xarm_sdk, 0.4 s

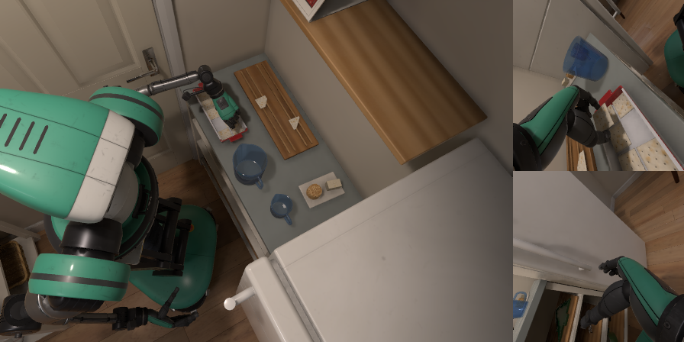R 186 -235 767, 68 73 -11, 66 -67 -35, 96, tips 15 -12 123, 21 106 124, 4 106 125, -13 107 122, -28 104 102. L 261 454 908, 25 17 -95, -55 84 1, 30, tips 15 -15 125, 15 -76 126, 6 -44 71, -9 -41 63, -21 -40 57. Base. Camera 348 -225 2089, 3 37 -93, 99 9 7
right.set_servo_cartesian([185.8, -234.8, 766.7, -107.4, -68.2, -26.8])
right.set_gripper_position(850)
right.move_thumb(15.0, -12.1, 123.1)
right.move_index(21.1, 105.7, 124.2)
right.move_middle(4.0, 106.3, 125.3)
right.move_ring(-12.5, 106.7, 121.6)
right.move_little(-28.1, 104.4, 102.2)
left.set_servo_cartesian([260.7, 454.1, 908.3, 179.6, 17.4, -146.8])
left.set_gripper_position(268)
left.move_thumb(14.9, -14.7, 124.7)
left.move_index(15.4, -76.3, 125.8)
left.move_middle(6.4, -43.6, 70.9)
left.move_ring(-9.5, -41.0, 62.8)
left.move_little(-20.9, -39.6, 56.8)
base.move(0.0, 0.0, 0.0)

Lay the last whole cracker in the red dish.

right.set_servo_cartesian([186.0, -234.9, 766.5, -107.5, -68.1, -26.7])
left.set_servo_cartesian([214.9, 463.9, 871.7, 178.9, 16.7, -147.5])
left.set_gripper_position(135)
left.move_thumb(14.9, -18.2, 124.5)
left.move_index(15.7, -73.0, 125.6)
left.move_middle(6.3, -43.6, 70.8)
left.move_ring(-9.6, -41.2, 62.7)
left.move_little(-21.4, -39.5, 57.3)
base.move(0.0, -0.1, 0.0)
